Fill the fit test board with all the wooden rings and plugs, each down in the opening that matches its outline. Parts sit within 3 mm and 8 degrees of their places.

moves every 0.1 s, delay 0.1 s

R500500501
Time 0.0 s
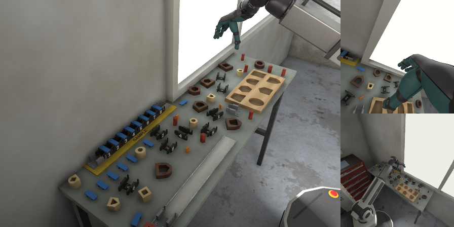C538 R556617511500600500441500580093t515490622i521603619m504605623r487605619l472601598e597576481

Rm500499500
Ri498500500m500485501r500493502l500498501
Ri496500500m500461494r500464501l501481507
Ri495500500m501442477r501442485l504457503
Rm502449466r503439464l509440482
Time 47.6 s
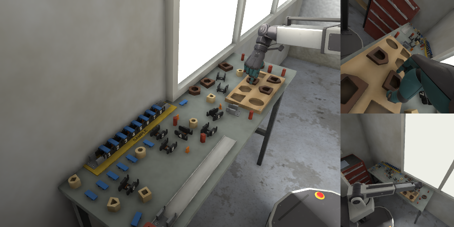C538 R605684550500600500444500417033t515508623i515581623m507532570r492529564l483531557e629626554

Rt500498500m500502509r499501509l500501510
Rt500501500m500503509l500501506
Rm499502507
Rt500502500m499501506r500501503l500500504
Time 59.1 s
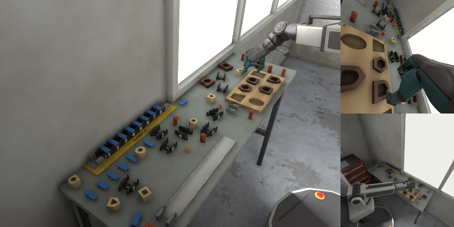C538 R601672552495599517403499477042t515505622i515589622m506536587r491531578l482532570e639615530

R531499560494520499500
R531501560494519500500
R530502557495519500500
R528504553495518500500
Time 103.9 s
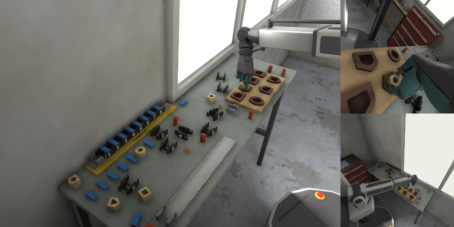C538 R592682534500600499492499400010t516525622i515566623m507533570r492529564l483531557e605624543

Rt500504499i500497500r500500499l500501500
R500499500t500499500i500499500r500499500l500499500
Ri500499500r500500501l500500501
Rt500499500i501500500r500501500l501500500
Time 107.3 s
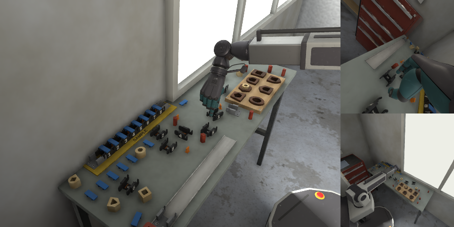C538 R543670465501600500455500411024t515518622i515578623m506536586r491532578l482532570e574613482

R461500448500509501500
R461500448499509501500
R461501448499509501500
R462502449499508501500
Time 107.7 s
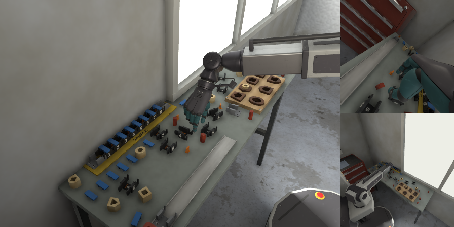C538 R526670442501600500443501418024t515518622i515578623m506536586r491532578l482532570e562613461

R462502448500508501500
R461502448500509501500
R461503448499509501500
R461503448499509501500
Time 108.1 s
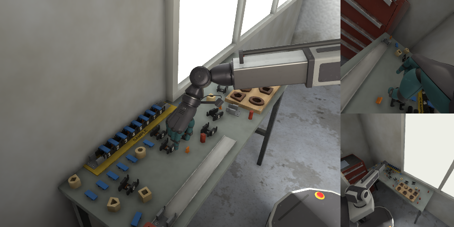C538 R510670420501600500434501425024t515518622i515578623m506536586r491532578l482532570e550614441

R461503448500509501500
R463503451500509501500
R466503456499508501500
R472503464499506501500
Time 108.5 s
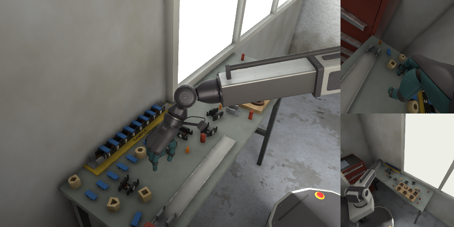C538 R495672398501600500425501434024t515518622i515578623m506536586r491532578l482532570e537615420

R477504470500505501500
R483505478500504501500
R487506485500503501500
R493504492
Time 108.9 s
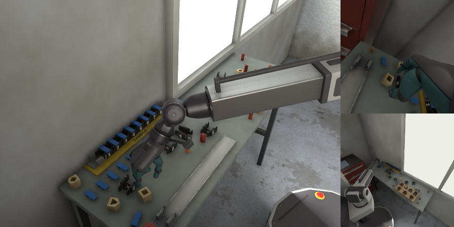C538 R485674384501600500420501441024t515518622i515578623m506536586r491532578l482532570e529617407

R498502498
R500500501
hold
hold
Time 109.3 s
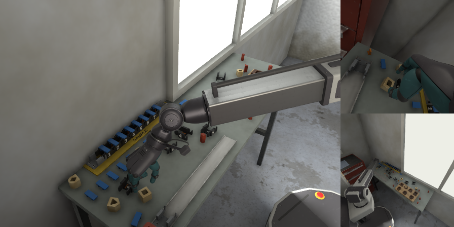C538 R483675382500600500419500442024t515518622i515578623m506536586r491532578l482532570e527618405

hold
hold
R500499503
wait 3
R501511501t500504500i500496500
R501522502t500507500i500493500
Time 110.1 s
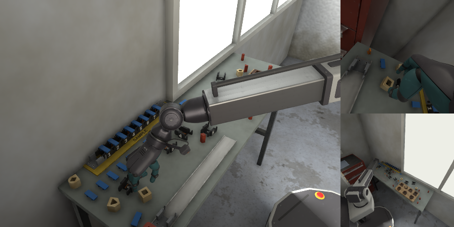C538 R483675382500600500419500442024t515518622i515578623m506536586r491532578l482532570e527618405

R500524502t500510500i500490500
R500519501t500511500i500489500
R501511501t500501500i500499500
R501504501t501507498i501493499m500500498r500499498l501500499
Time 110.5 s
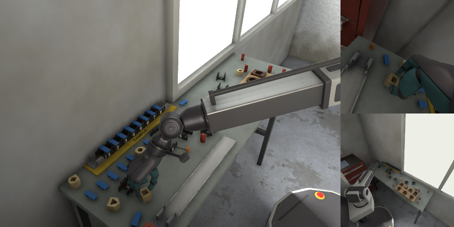C538 R483684382500600500419500442012t515526622i515569623m506536586r491532578l482532570e527626405

Rt502514495i502486497m500498496r500499496l501499496
Rt502518494i503482496m500498496
Rm500498496r500499496l501499496
Rt502518494i503481496m500498496r500499496l501500496
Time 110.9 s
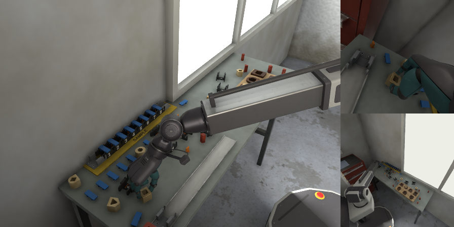C538 R483685382500600500419500442010t515527622i515569623m506535583r492531575l483532567e527627405

Rm500499496r500499496l501500496
Rm500499496r500499496l501500496
Rm500499496r500499496l501500496
Rm500499496r500499496l501500496
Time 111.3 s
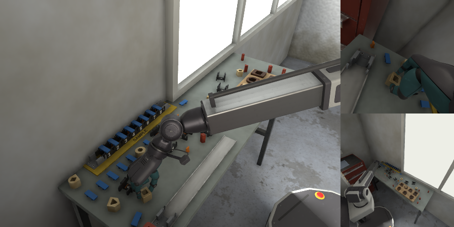C538 R483685382500600500419500442009t515527622i516569623m506533579r492530571l483531562e527627405

R500498501m500499496r500499496l500500497
R500491501m500499496r500500496
R501482502m500500496r500500496l500500499
R503474505
